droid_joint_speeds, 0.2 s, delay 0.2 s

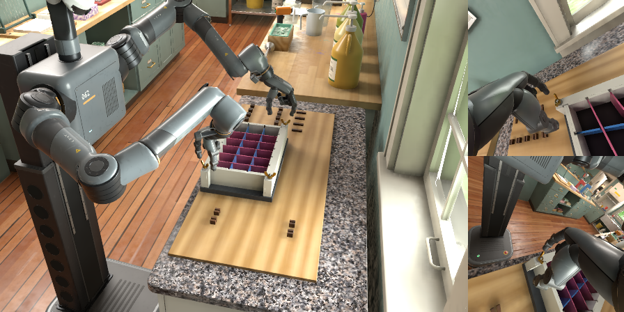R joints 67 42 -50 101 115 -90 -64, 464 1 139, 0 0 -100, -72 69 0, 39, tips 17 9 124, 27 84 125, 6 44 75, -13 40 67. L joints 107 94 -121 117 60 -48 77, 598 370 139, 1 -1 -100, -95 -32 -1, 39, tips 17 -9 124, 27 -84 125, 6 -44 74, -13 -40 67. Torso joints 688. Base. Camera 879 -1019 874, -26 79 -55, 95 31 0

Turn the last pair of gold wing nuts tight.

[-0.02, 0.17, -0.03, -0.02, 0.10, 0.07, -0.06, 0.60, 0.000, 0.000, 0.000, 0.000, 0.000, 0.000, 0.000, 0.000, 0.000, 0.000, 0.000, 0.000, 0.00, 0.19, -0.04, 0.16, -0.09, 0.02, -0.21, 0.60, 0.000, 0.000, 0.000, 0.000, 0.000, 0.000, 0.000, 0.000, 0.000, 0.000, 0.000, 0.000, -0.004, 0.000, 0.000, 0.00]
